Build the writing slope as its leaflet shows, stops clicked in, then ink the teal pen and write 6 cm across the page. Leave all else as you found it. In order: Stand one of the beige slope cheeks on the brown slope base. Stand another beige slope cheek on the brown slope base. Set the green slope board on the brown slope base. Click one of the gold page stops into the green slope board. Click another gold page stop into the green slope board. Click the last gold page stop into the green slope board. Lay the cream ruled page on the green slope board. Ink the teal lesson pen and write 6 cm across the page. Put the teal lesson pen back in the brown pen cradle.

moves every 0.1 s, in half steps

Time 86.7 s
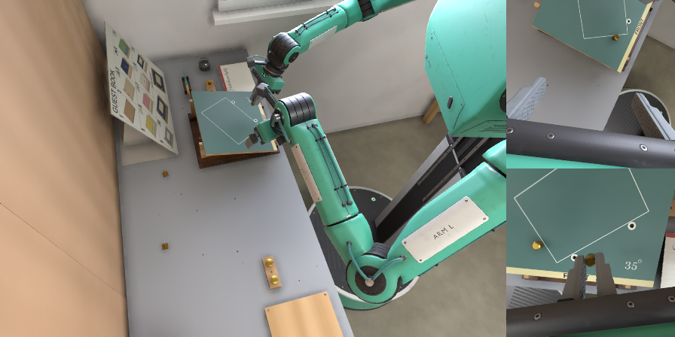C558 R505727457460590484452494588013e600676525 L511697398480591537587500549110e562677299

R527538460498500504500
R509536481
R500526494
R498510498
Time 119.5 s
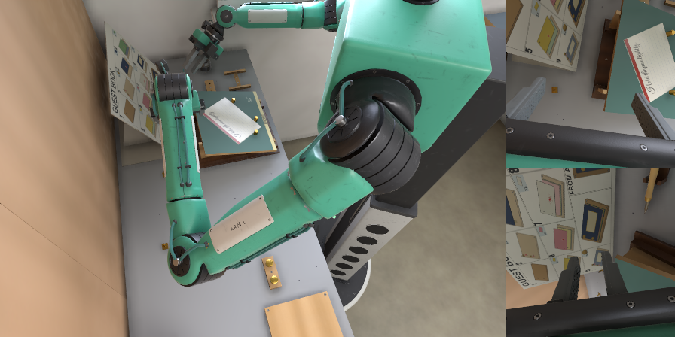C558 R446717486441564451563575523028e572678513 L449698415490591541597500525110e473677306

R495514510504500462500
R493514510504500464500
R493514510504500464500
R495514510506500462500
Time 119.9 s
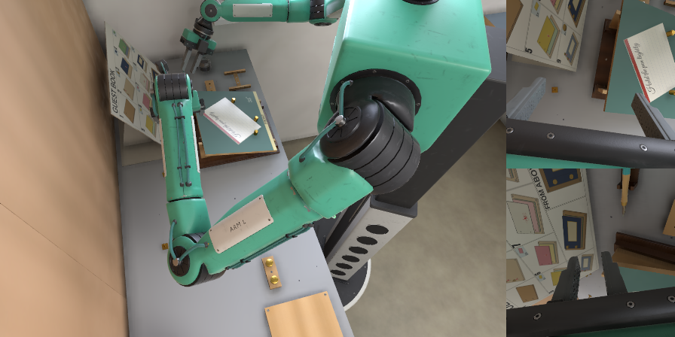C558 R445721489461579453581554524028e560674515 L449698415490591541597500525110e473677306

R495514510506500462500
R495516510504502464500
R495518510504502462500
R495520510504500462500
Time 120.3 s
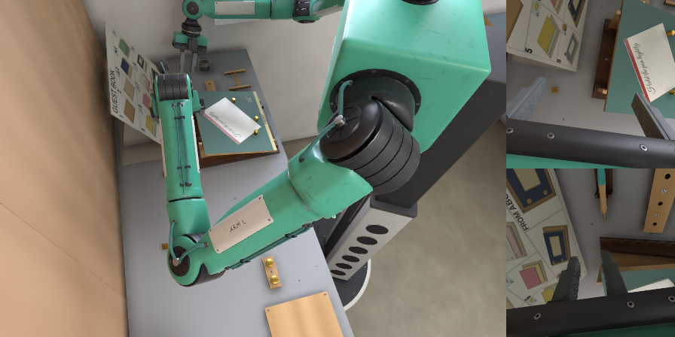C558 R443725492485588455593528524028e545671514 L449698415490591541597500525110e473677306

R495526512504500464500
R495536514504500466500
R495548516504500472500
R497556514503500482500
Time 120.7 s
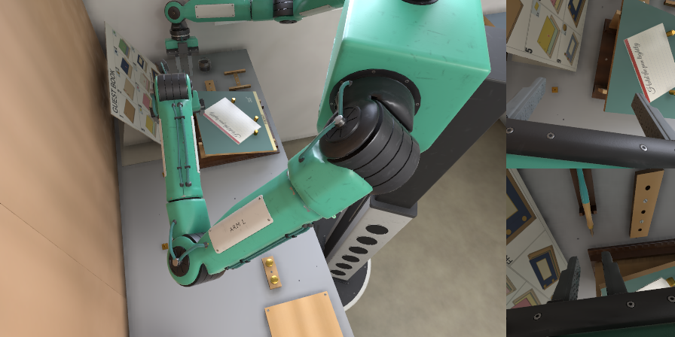C558 R441733495507590457597504524028e530668508 L449698415490591541597500525110e473677306

R501550510501500492500
R500534506502500498500
R500516504
R502504500
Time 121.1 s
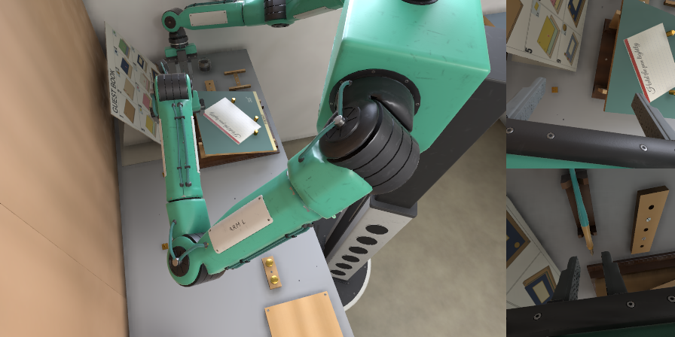C558 R441741497511590457597500524028e524669504 L449697415490591541597500525110e473677306

hold
hold
R500514504
R497532510500502500500
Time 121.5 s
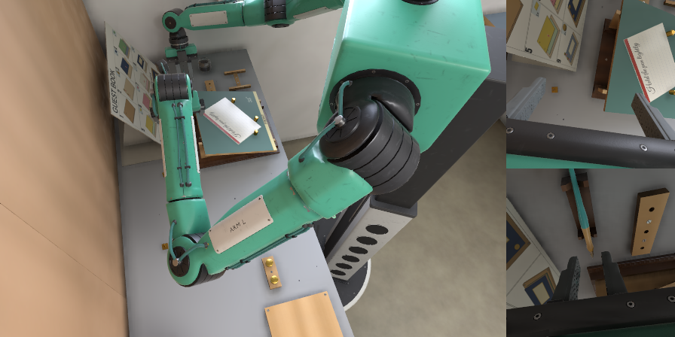C558 R441743497511590458597500524028e524669503 L449697414490591541597500525110e473677306

R495544514
R495546514
R499538512
R501528510
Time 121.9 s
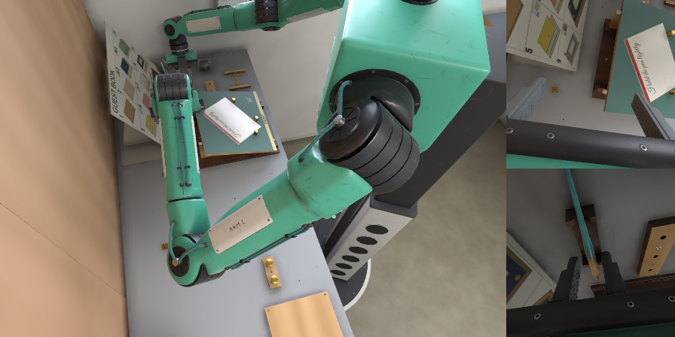C558 R439753501511590457597500524028e516667497 L449698414490591541597500525110e473677306

R504514506
hold
R504496498
hold
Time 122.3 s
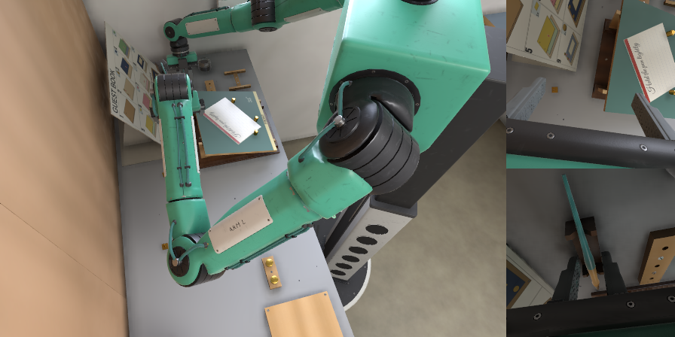C558 R439755502510590457597500524028e514667495 L449697414490591541597500525110e473677306

hold
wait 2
R504496496
hold
hold
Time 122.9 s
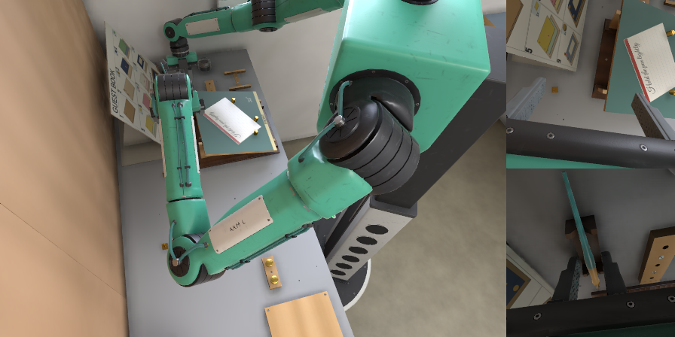C558 R440755501510590457597500524028e514667496 L449698414490591541597500525110e473677306

hold
R502496498500500502472
hold
hold
hold
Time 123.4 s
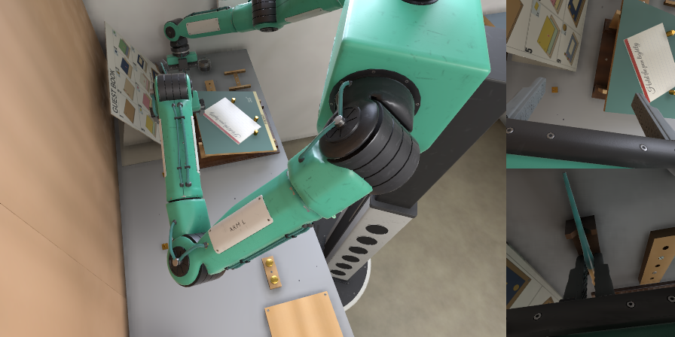C558 R439755502510590457597501524009e515667496 L449698414490591541597500525110e473677306

hold
hold
R504488496
R504474496
R504456496
